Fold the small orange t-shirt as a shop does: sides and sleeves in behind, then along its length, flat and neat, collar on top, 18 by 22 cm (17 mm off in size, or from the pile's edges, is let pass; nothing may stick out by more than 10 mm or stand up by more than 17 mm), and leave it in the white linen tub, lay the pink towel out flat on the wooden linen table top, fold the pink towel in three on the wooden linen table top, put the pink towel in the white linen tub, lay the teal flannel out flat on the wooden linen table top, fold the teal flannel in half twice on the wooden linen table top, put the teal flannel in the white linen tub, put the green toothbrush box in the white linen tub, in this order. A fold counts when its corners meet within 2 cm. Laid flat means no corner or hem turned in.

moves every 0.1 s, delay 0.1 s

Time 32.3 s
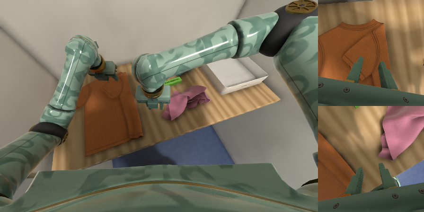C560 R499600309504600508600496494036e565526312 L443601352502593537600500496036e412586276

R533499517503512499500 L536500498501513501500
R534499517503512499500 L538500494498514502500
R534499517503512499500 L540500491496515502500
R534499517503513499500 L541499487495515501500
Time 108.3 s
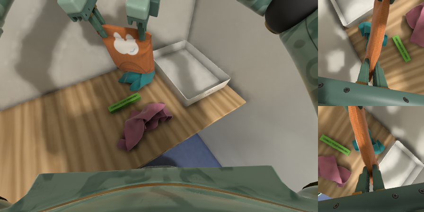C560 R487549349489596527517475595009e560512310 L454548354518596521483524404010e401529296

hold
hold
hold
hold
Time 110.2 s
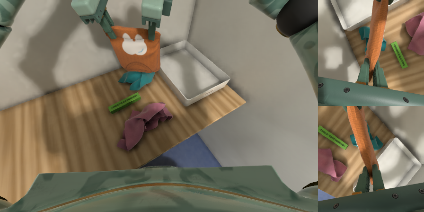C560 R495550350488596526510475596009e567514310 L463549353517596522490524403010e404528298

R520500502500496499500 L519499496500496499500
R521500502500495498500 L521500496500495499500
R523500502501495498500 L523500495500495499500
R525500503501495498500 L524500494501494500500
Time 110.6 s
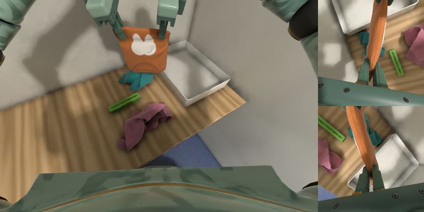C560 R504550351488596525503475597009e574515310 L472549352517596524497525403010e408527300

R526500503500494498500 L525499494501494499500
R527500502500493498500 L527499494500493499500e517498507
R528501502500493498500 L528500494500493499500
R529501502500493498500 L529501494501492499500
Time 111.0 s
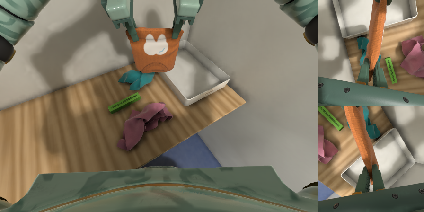C560 R515549353488596525493474596009e583517308 L483549349515595526507525403010e415524303

R530500502500492498500 L530500493501492498500
R530501501500491497500 L530500491500492498500
R530501501500492497500 L530500492500492498500
R530501500500492497500 L531500492501492498500
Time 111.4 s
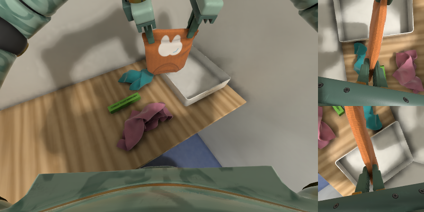C560 R528550354488596524480474595009e592520305 L496549346514595528519525405010e424522305

R530501500500493497500 L532501491501492498500
R530501500500494497500 L533500491500493498500
R531501499500494497500 L533501491499494498500
R532502499500494497500 L534501491500494498500
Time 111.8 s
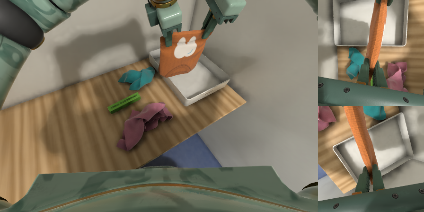C560 R541550354489597523470475592009e601522302 L510549343513595530530525408010e435518306

R531502499500495497500 L534501491500494498500e529499499
R529502498500495497500 L532502490500495497500
R526503498500495497500 L529502491500495497500
R522504497500495496500 L524502492500495498500
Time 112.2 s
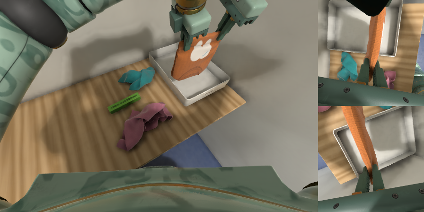C560 R554552354491597522462476589009e608524297 L524551340514594530538523411010e447518306

R519503497500495496500 L520502492499495498500
R515503496500495497500 L516503492499495498500
R511503496500496498500 L511504493500495498500
R507504495500497498500 L507504494500497498500
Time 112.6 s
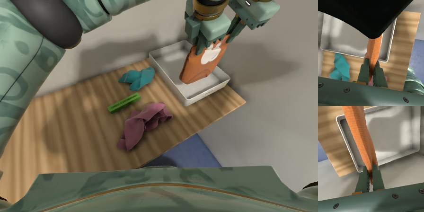C560 R561554353493598521454478586009e613526293 L533552337514594530545521414010e456517305

R504506495499498498500 L504505494499498498500
R502508496e502508499 L502508494
R502510496499500499500 L501510495
R502512496 L501511496499500500500
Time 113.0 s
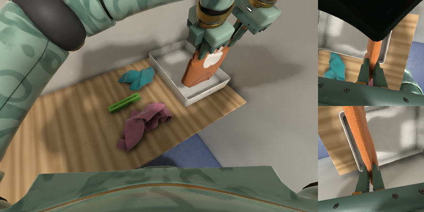C560 R563556351495598520452480585009e614527292 L535555334515594530548520415010e457518305

R502512497 L501511496
R501512497499500499500 L501512496499500499500
R501512497 L501512497
R501511498 L500511498
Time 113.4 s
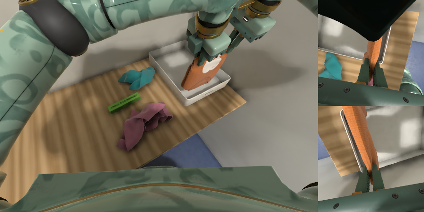C560 R564562349496598518452482586009e615530291 L535561333515595529548518414010e457521305

R501510498 L500510498
R501510498 L500510498499500500500
R501509499 L500509499
R500506499 L500505499
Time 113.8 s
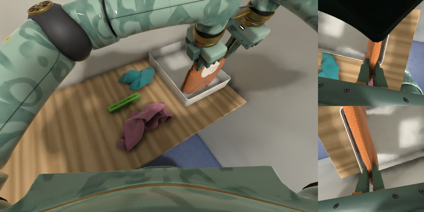C560 R564566349496598518452482586009e616533290 L536565333515595528548518414010e457524306

R500502499499499499500 L499501499500499499500
L499499499
R500499500500500500500
hold
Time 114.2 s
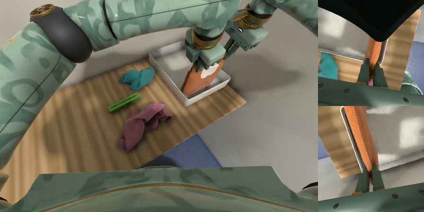C560 R564567349496598517451483586009e616534290 L536566333516595528549517414010e456525306

hold
hold
L499499499500500500500
hold
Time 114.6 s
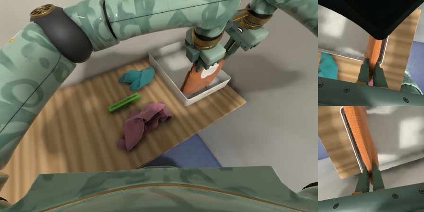C560 R564567349496598517452483586009e616534290 L536566332516595528548517414010e456525306

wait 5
R500502501500500499500 L500502500
R500505502 L500504501499500500500
R500506502499500499500 L499506502499500499500
R500506503 L499506503499500499500
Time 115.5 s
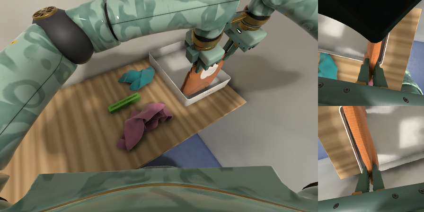C560 R564569349496598517452483586009e616534291 L536568333516595527548516414010e457526306

R499506503499500499500 L499506503499500499500
R499507504499500499500 L499506503
R498508505499499499500 L497507504499499499500
R497508505499499499500 L496507505
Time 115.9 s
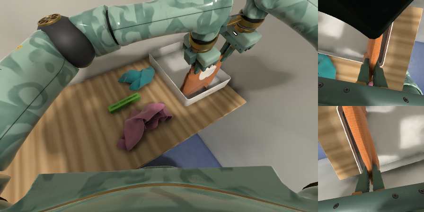C560 R564572351497599515452486586009e614535292 L535571335517595526548515414010e456529306

R496507506499500499500 L496507507499500499500
R496508508 L495508508498500499500
R495509510500500499500 L494508509
R494509511499500499500 L493509511
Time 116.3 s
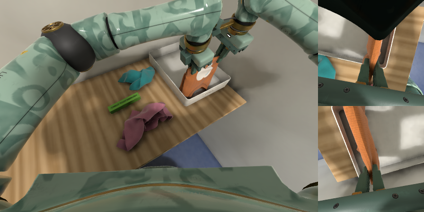C560 R562576354498599513451487586009e611537294 L533575338518595524549512413010e455532306

R493510512499500499500 L492510512499500499500
R492511514 L491511513
R492512515 L491513514
R492514515 L491515515
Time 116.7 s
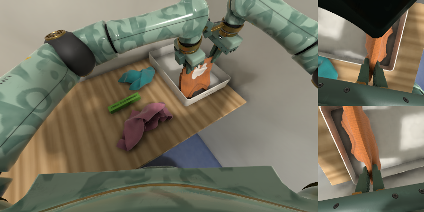C560 R558581360499599512451489587009e606539298 L530580344519596522549511413010e453535306

R492517515 L491516515
R491518516502500500500 L490517516501500501500
R491518516 L490518516502499501500
R492518516502500500500 L490519516
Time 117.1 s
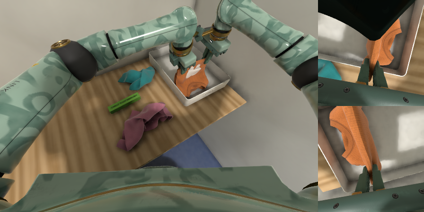C560 R555588367498599512451489587009e599543301 L526587351518596523548512413010e452540306

R491517516 L490518516502500500500
R491517516502500500500 L490518516
R492516515 L490516515
R492514514502500500500 L491515514501500501500
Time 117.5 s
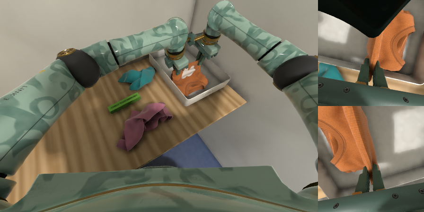C560 R551596374498599513452487587009e591547304 L522595358518595524548513413010e451544305

R493513513 L492513513
R493513513502500500500 L492512513502499501500
R494511512 L493511512
R494510511502499501500 L493510511
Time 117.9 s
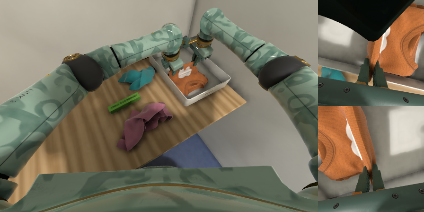C560 R547602380497599515452486586009e583549306 L519601363516595526549515414010e453547304

R495509511 L494509510501500500500
R495509510501500500500 L494509509
R495507508 L495508508501500500500
R496506507 L495507507
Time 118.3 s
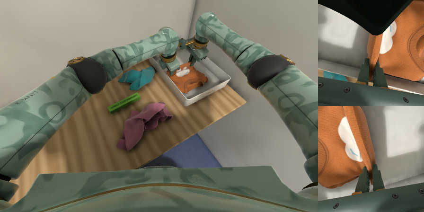C560 R545606384496599516451484586009e575550308 L516605368516595526548516414010e454549304

R497506507501500500500 L496505506
R497505506 L496505506
R497504506502500500500 L496504506501500501500
R497504506 L497504505
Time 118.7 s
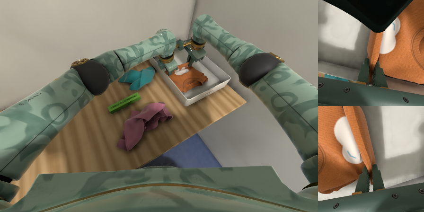C560 R543609387496599516452484586009e569549309 L515608371516595527548516414010e456550303

R498504505 L497504505
R498504504 L497504504501499500500
R499503503 L498502503
hold
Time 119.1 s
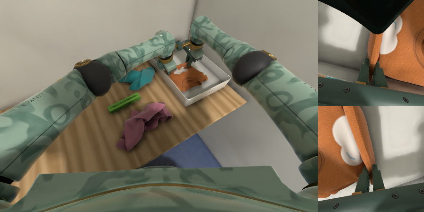C560 R542610389496598517451483586009e564548310 L514610373516595528548517414010e458550303

hold
hold
R499501502502500501510 L498499501501500501510
R498500504503500502521 L497498503502500501520
R497499505503500502500 L497498505503500502500
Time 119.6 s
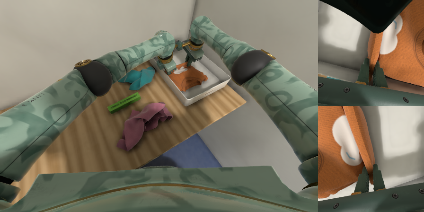C560 R542610389495598518452482586019e563548310 L513610373515595529548518414013e458550303

R496497505503500501512 L498497505504500502512
R496496505504500501500 L498496505504500501500
R497496505504500502508 L497496505503500501508
R498497504503500502500 L497497505503500502500
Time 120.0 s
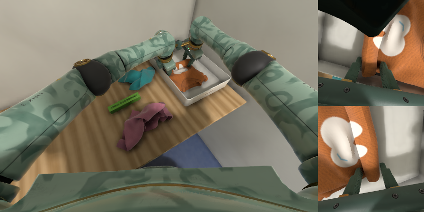C560 R541610392493597523452477585042e564548310 L512609375513593533548523415042e457550303

R498497503503500502500 L498497503503500502500
R498498502
L499499500
hold
